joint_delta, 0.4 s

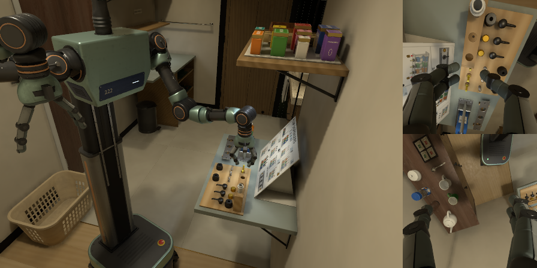R joints 27 100 126 -66 106 127, 332 -396 550, 0 0 -100, 0 100 0, 126, tips 0 -75 146, 12 74 147, -12 74 147. L joints 28 1 78 -1 -103 25, 574 252 183, 6 3 -100, -90 -44 -7, 34, tips 0 26 145, 12 -25 147, -12 -25 146. Torso joints 897. Base. Camera 940 -649 882, -48 72 -51, 82 57 3

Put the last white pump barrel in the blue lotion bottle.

R499503501502497500500 L563400368419569484501t500501500i500500500m500500500 B500500500
